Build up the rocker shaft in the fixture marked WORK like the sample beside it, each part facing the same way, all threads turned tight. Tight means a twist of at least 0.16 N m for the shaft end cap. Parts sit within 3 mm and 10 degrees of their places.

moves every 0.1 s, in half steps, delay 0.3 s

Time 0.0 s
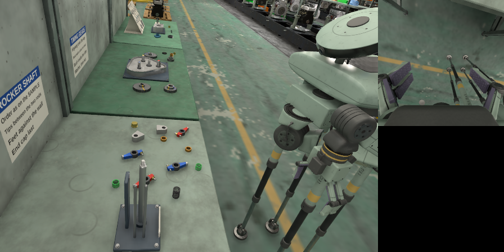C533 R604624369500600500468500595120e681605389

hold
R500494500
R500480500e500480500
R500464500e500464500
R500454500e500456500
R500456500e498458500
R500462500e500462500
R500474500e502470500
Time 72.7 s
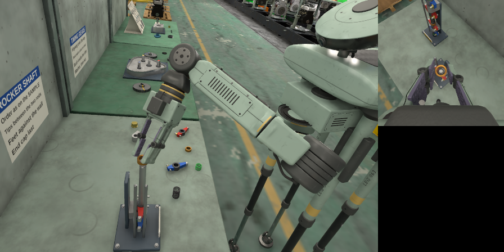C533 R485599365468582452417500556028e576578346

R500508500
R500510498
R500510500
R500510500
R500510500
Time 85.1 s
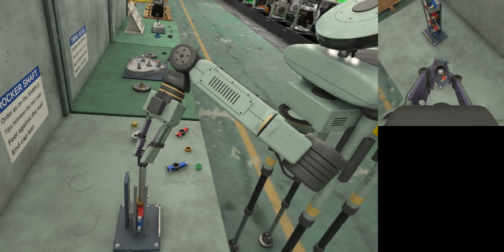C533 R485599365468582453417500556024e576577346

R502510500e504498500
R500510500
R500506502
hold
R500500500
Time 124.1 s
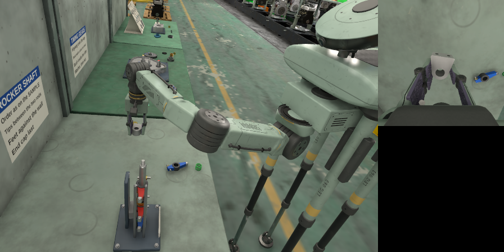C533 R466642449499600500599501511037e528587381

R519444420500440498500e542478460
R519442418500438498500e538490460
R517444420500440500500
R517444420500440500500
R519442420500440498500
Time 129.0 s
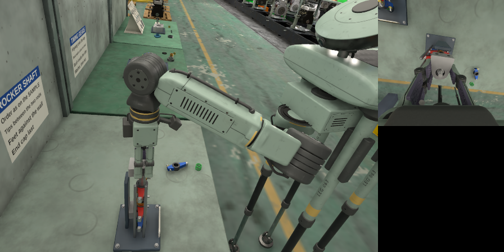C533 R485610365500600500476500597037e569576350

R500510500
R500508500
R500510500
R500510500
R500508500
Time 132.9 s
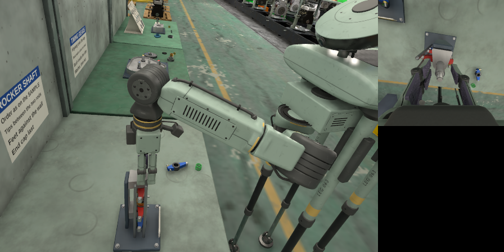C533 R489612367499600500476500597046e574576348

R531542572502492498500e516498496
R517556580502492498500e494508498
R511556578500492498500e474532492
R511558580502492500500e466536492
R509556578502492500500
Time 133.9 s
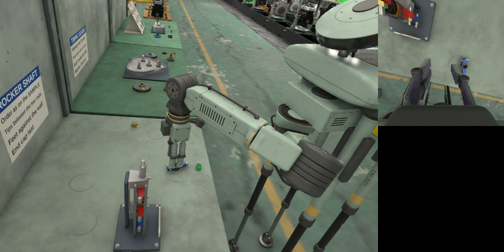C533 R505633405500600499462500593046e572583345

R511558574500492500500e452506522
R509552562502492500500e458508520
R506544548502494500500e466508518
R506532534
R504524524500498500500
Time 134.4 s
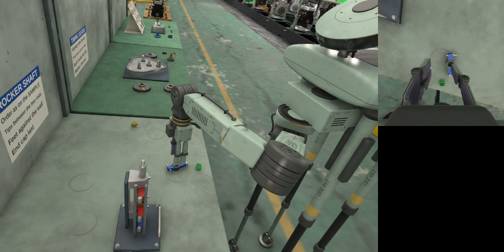C533 R508649425500600499455500589046e559586351

R502516516
R502510508502498500500
R500504504
hold
R500500500
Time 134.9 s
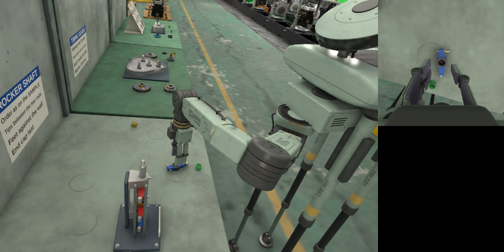C533 R509655431500600500453500588046e554587353

hold
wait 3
R500508500
R500518500
R500528500
R500534500500498500500
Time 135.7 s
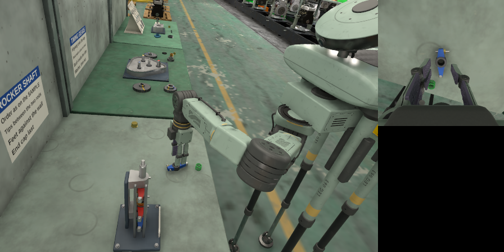C533 R509656431500600500453500588046e554588353

R500534500
R500530500
R500522500
R500514500
R500506500
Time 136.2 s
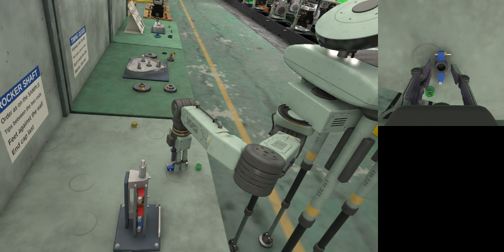C533 R509665431500600500452500588046e552592353

R500502500
R500502500
Re500492502
hold
hold
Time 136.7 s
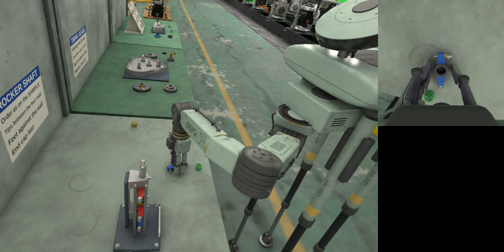C533 R509667431500600500452500588046e552593353

R500500500500500500460
R500500500500500500460
R500500500500500500460
R500500500500500500460
hold
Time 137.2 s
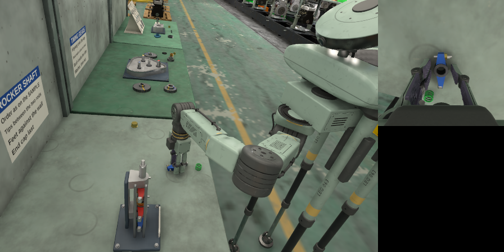C533 R509667431500600500452500588041e552592353

hold
hold
hold
hold
hold
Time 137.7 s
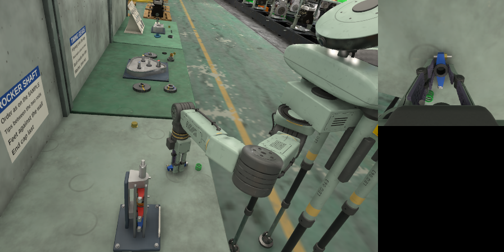C533 R509667432500600500452500588031e552592353

R500484498500502500500
R498466496500504500500
R496446488500512500500
R492430480500522500500
R486418462500538500500
R482418448498552498500e530488486
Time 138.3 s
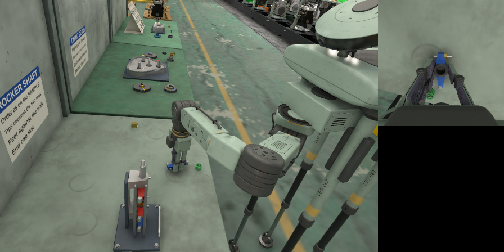C533 R508662431500600500455500589031e554590352

R479420440498558498500e528492486
R477418438500562500500e526498486
R477420438500564500500e518500490
R477420434498566500500e512500494
R477420436498566500500e510492498
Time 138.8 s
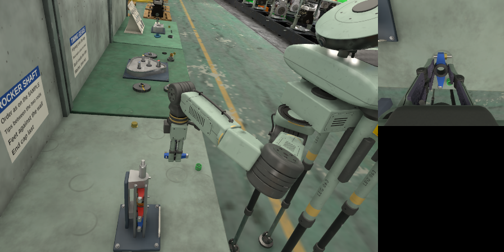C533 R504640418500600500497500600031e562588348

R477422438498564500500e516468504
R475420436498564500500e512466508
R477420436500564500500e504476508
R477422436500566500500e506466512
R475426434498566500500e502470514
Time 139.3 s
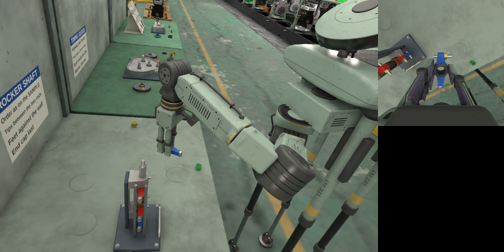C533 R497617400500600500555500583031e565584348

R473438426498566502500e492480514
R469454418498566500500e498478514
R473478422498554500500e500484508
R477500438498536502500e500498502
R480512452498522502500e498506498
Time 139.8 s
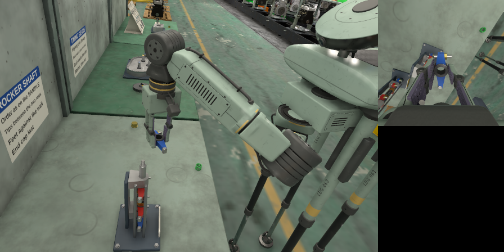C533 R490598381500600500594499535031e565577352

R486512464498512500500e496508498
R492508480e498504498
R494504488
R496502494
R498502498
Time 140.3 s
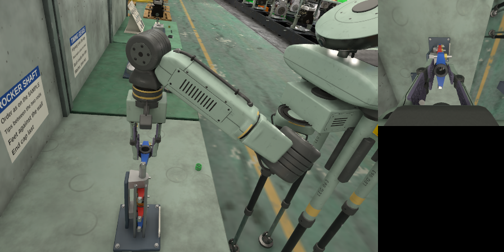C533 R485598366500600500600500510031e564577351

hold
hold
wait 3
R500502500
R502506500
R502510500
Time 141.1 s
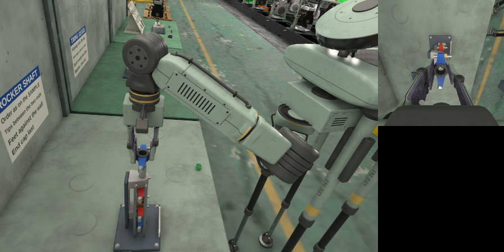C533 R485599365500600499600500510031e564578351

R500510500
R500508500
R502510500
R502510500
R500510498
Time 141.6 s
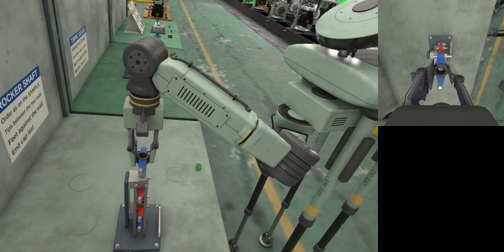C533 R485601365500600499600500510031e564579350

R500510498
R500510500
R500508500
R500508500
R500508500
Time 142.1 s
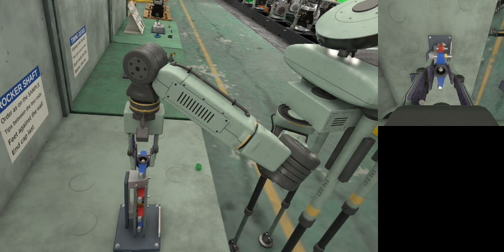C533 R485604365500600499600500510031e565581349

R500508500
R500510500
R500510502
R500510500
R500510500e506500498
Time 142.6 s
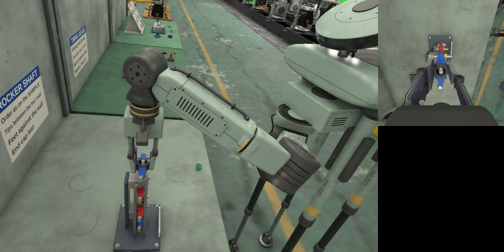C533 R485607365500600499600500510031e565583348

R500510500
R500508502
R500506500
hold
hold
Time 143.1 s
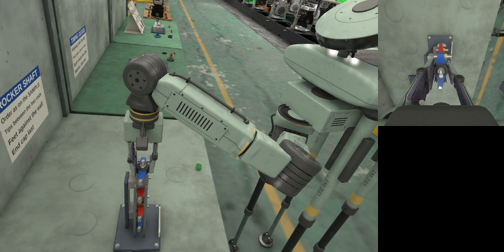C533 R485610365500600499600500510031e566583348

hold
R500502500
R500506500
R500508500
R500510500
R500510500
R500506500
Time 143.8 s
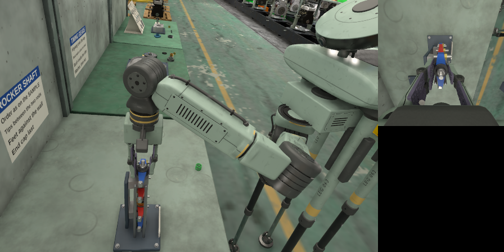C533 R485611365500600499600500510031e566584347

R500504500
hold
hold
hold
R500500500500500500510
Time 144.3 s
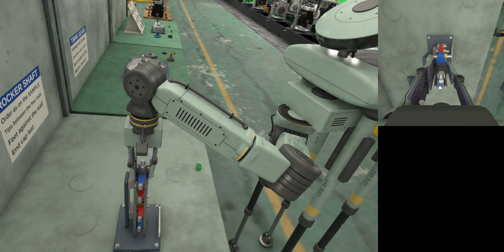C533 R485613365500600499600500510031e566586347

R500500500500500500509
hold
hold
hold
hold
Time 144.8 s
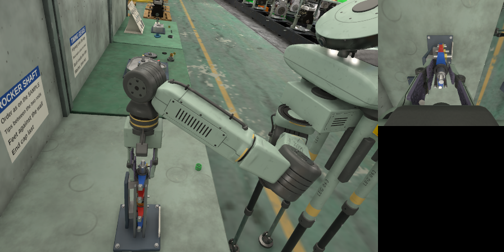C533 R485613365500600499600500510040e566586347

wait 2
R500484500
R500466500
R500448502e496470516
R502434506500502502500e496462520
R518440526500510500500e502468514
R534456548500518500500e514474506
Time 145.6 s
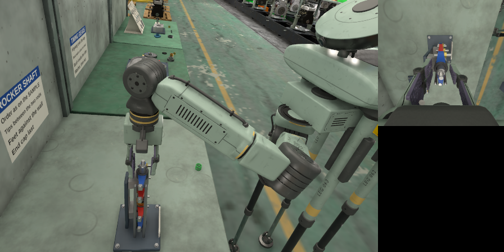C533 R485608365500600499600500510040e566582349

R545480566500524500500e522486496
R553502578500530500500e522500490
R553524580500532498500e518512486
R551538576502532498500
R549548572502530498500e518512486
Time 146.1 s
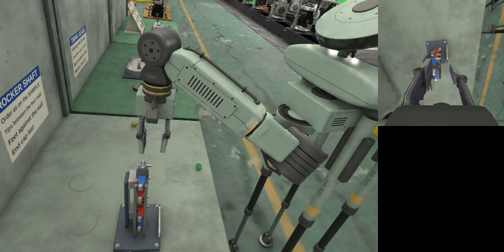C533 R493597377499600499600501494040e570577349

R547556570502530498500e524500490
R545560568502530498500e514510490
R545562566502532498500e500526488
R543562566502530498500e490530490
R543562568502530500500e486530492
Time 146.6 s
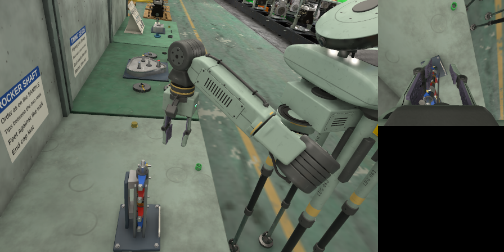C533 R507609397500600499594500465040e574579346

R543560566502530500500e482528496
R545562566502530498500e476524500
R545562566502530498500e470524504
R543562564502532500500e464524508
R539570560502532500500e460528510
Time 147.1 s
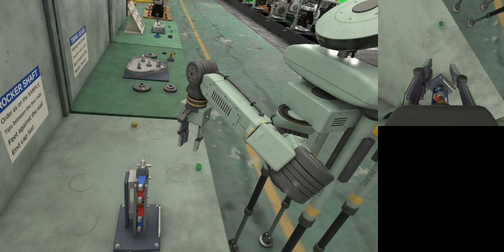C533 R519626416499600499580500440040e570586345

R536574552502532498500e460532510
R526566538502528498500e468532508
R516556524502522500500
R508544512502516500500
R504536506500512500500
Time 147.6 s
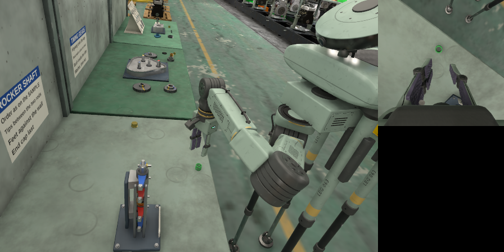C533 R530645432500600500558500419040e559594348

R502524502500506500500
R500514500500504500500
R500506500
R500502500
hold
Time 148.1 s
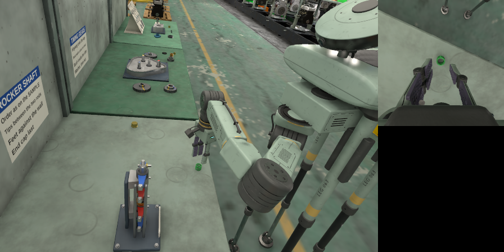C533 R532655434500600500548500412040e557599348

hold
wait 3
R500508500
R500518500
R502528502
R502536502e498512496
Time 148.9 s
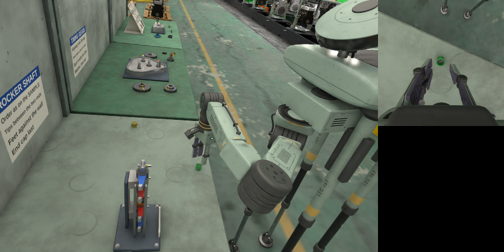C533 R532656434500600500548500412040e557600348

R500536500e500510496
R498528500
R500520500
R500514500
hold
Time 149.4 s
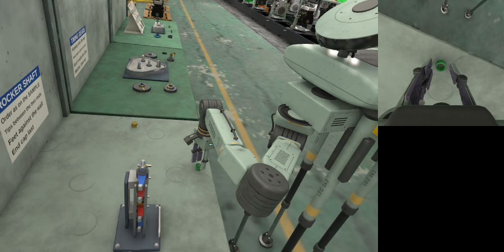C533 R532664434500600500548500412040e556603348

R500502500
hold
hold
hold
R500500500500500500460
hold
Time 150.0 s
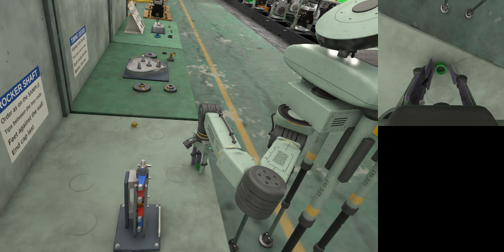C533 R532667435500600500548500412040e556604347

hold
hold
hold
hold
hold
hold
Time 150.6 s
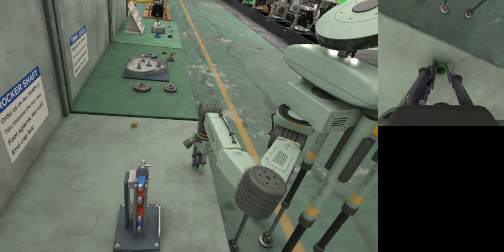C533 R532667435500600500548500412024e556604347

hold
hold
R500486500
R498468496
R492448488
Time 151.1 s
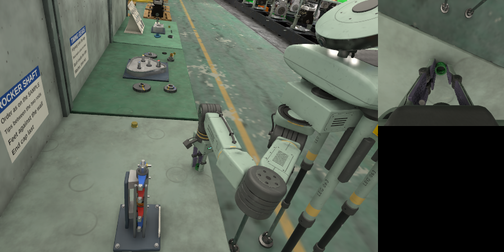C533 R532667435500600500548500412024e556604347

R486434478e524472490
R474428464500498500500e534472486
R464424448500496500500e540478484
R461426440500496500500e538484486
R459430438500496500500e532484490
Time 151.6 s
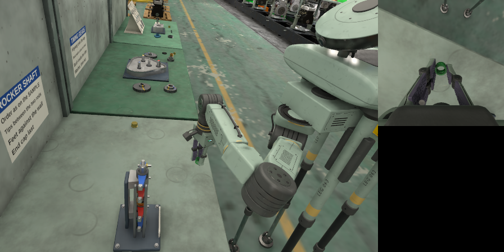C533 R528652430500600500548500412024e561598345

R457432438498496500500e536458496
R457430438498496500500e538442502
R459428438498496500500e528458502
R459428438e514472504
R457432438500496500500e506478506
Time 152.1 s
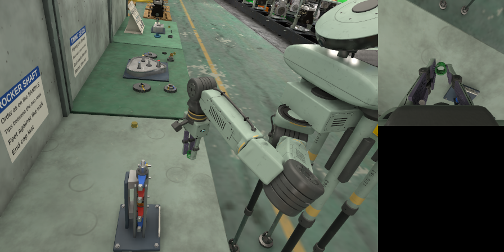C533 R517632413500600500551500414024e572590343

R457430438e500478508
R459432440498496502500e496478510
R457430438e492474514
R459434438498496500500e490474516
R457436436498496500500e482474520
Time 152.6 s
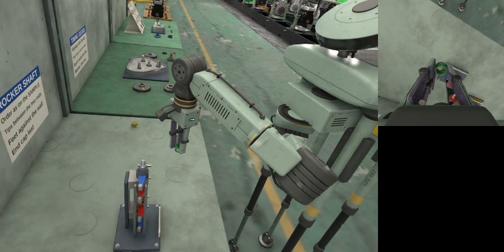C533 R505612395500600501554501416024e573583345

R453448430498496500500e480478520
R449462426498496500500e480478520
R453484432e482486516
R460504444498498502500e484500508
R470512458e490508502
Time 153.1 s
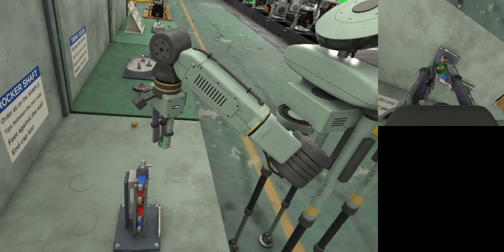C533 R493596377501600501557500418024e568576350

R478512470
R486510482
R492506490
R496504494
hold
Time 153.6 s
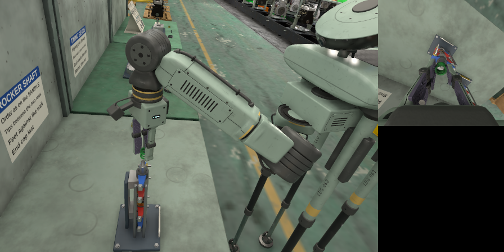C533 R485598366500600500558500418024e565577351

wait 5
R500502500
R500506500
R500508500
R500508500
R500508500
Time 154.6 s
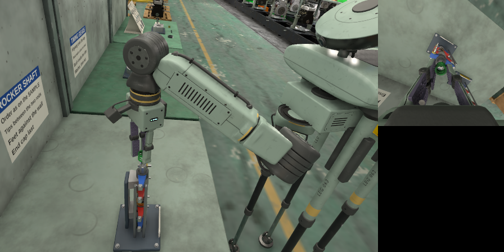C533 R485599365500600500558500418024e564578351

R500508500
R500508498
R500508498
R500508500
R500510500
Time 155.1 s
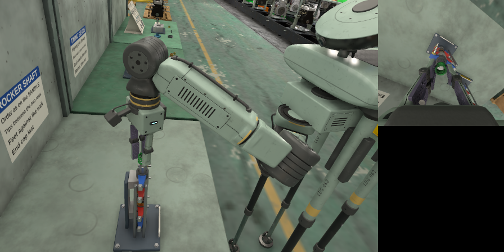C533 R485601365500600500558500418024e565579350

R500512500
R500512500
R500510500
R500510500
R500510500e504498498
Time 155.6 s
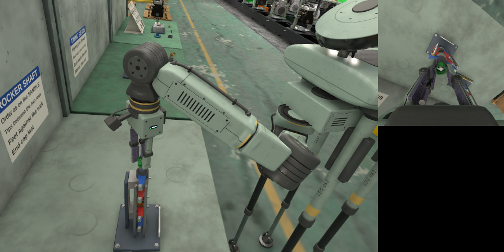C533 R485604365500600500558500418024e565581349

R500512500
R500510500
R498510500
R498508500
R500504500
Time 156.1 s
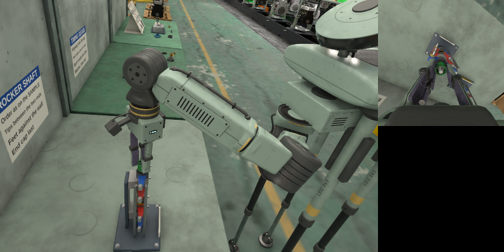C533 R485607365500600500558500418024e566582348

hold
hold
R500500500500500500517
hold
hold
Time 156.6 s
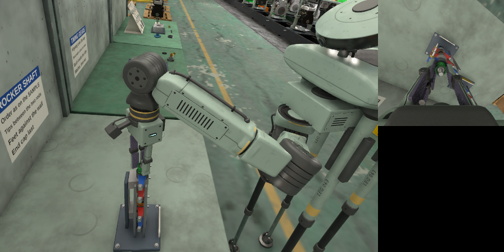C533 R485608365500600500558500418024e566583348

hold
hold
hold
hold
hold
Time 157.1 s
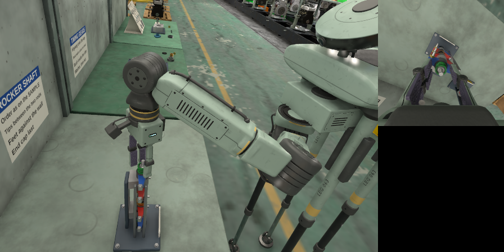C533 R485608365500600500558500418041e566583348

R500484500
R500466502
R498448510500496500500
R496440522498488500500e486460528
R488462554498470500500e482464530
R479488588500454500500e474474532
R477508602500446500500e470482530
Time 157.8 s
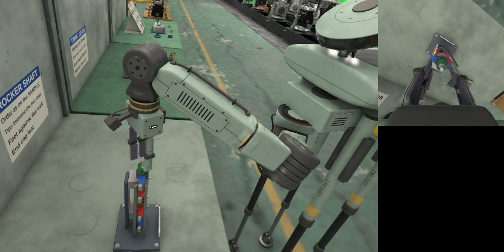C533 R484600366500600500560500420041e564577352

R477516600500444500500e470484530
R477522596500444500500e470488530
R477530596502444500500e468492532
R477536596502444502500e468492532
R479538596500444502500e460508530
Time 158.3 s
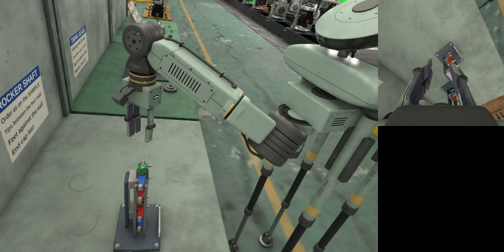C533 R479599391500600499589499455041e555571361

R479538596500444500500e450520532
R477540592502446500500e454512536
R477540594502444502500e454516540
R479538594500444502500e450524544
R477540592500446500500e452518550
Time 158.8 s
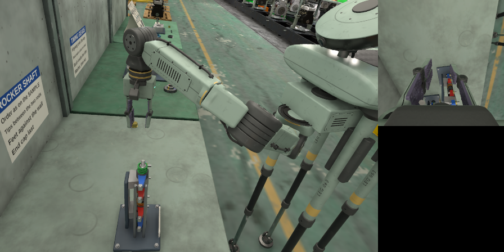C533 R473609417501600499600499506041e543573371

R477538592500446500500e462506554
R479538594502446502500e462508558
R479538594502444502500e456528558
R479540594500444502500
R477540596500444502500
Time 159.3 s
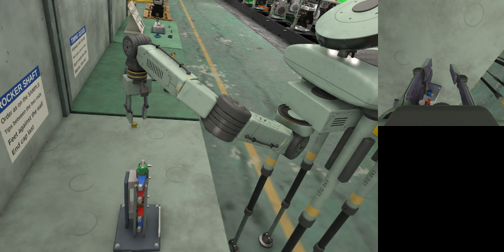C533 R467620443501600499583500556041e531577385

R477538596500444502500
R479538592500446500500e473514578
R479540592502446500500e477514580
R479542592502444502500
R479548588500442502500
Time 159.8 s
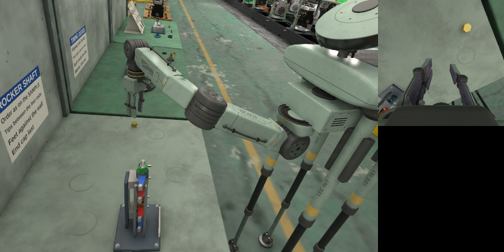C533 R461631470501600499543501590041e520583406

R479554580500442502500
R485558560500448502500
R490556538502456502500e496522532
R494544518502468502500
R498534508500478502500
